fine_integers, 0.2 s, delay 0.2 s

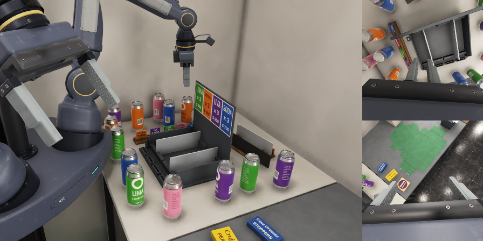R 407 -236 1293, 61 -2 -79, -3 -100 0, 110. L 312 456 1106, 6 2 -100, 39 -92 0, 17. Base. Camera 647 -525 1467, -30 84 -45, 94 35 4
40734,-23598,129324,29617,-519,10187,11000,31238,45631,110645,-30694,-6280,-922,1729,0,0,0

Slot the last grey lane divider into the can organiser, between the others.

40767,-23563,129321,29623,-522,10190,11000,32430,54514,112452,-31261,-2021,-1623,1729,-11,-11,-1
